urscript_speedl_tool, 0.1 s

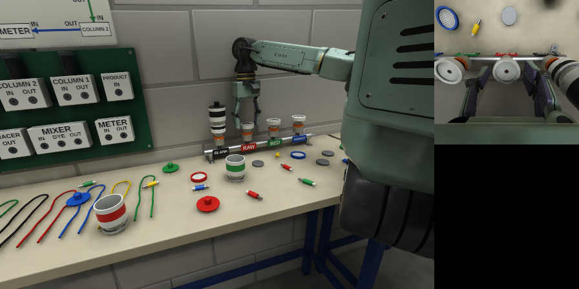R 97 192 718, 0 100 0, -97 0 -26, 66. Base. Camera 316, -2 35 93, 100 7 0

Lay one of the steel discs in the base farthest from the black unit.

speedl(in_tool([0.015, -0.001, -0.085, 0.00, 0.00, 0.00]), a=5)
rq_move(140)
set_base([0.000, 0.000, 0.00])
